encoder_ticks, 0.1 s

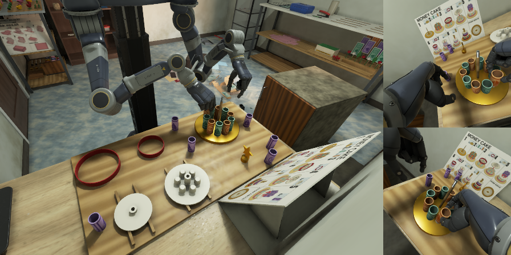R joints 4 51 -70 98 25 -78 61, 435 136 112, -6 25 -97, 94 35 4, 12, tips 15 28 124, 15 65 125, 7 45 63, -10 43 56, -22 42 51. L joints 59 25 -35 120 37 -100 8, 436 282 150, 6 -25 -97, -99 -10 -4, 29, tips 15 -17 124, 15 -77 125, 6 -44 74, -9 -40 66, -21 -39 59. Torso joints 521. Base. Camera 946 -282 607, -60 40 -69, 52 85 5
2094,2625,1256,3162,2328,1161,2745,12,15,28,124,15,65,125,7,45,63,-10,43,56,-22,42,51,2720,2333,1655,3418,2468,913,2138,29,15,-17,124,15,-77,125,6,-44,74,-9,-40,66,-21,-39,59,521,0,0,2048

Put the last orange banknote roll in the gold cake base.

2102,2601,1237,3150,2303,1186,2750,0,15,37,122,16,55,123,7,45,63,-11,43,55,-21,42,51,2721,2331,1655,3417,2467,914,2137,29,14,-16,124,15,-77,125,6,-44,74,-10,-40,65,-21,-39,59,522,0,0,2048
